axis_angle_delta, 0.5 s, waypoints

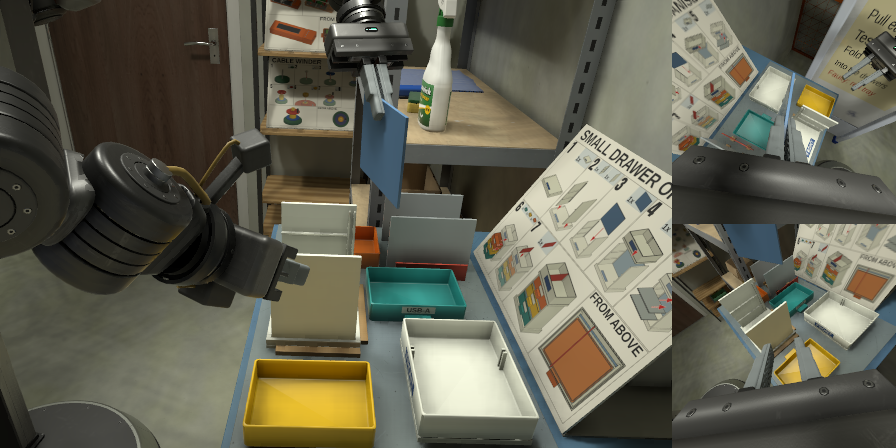R 657 -211 1063, 33 74 -59, 91 -41 0, 30. L 731 41 1167, 32 -61 -72, -90 -44 -2, 3. Base. Camera 766 -617 1332, -12 88 -46, 99 16 4

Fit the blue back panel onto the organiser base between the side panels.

right position: 0.0 -0.1 0.0
left position: -2.2 -4.8 0.1; rotation: 0.06 0.09 -0.99 17.0; gripper: 0.0
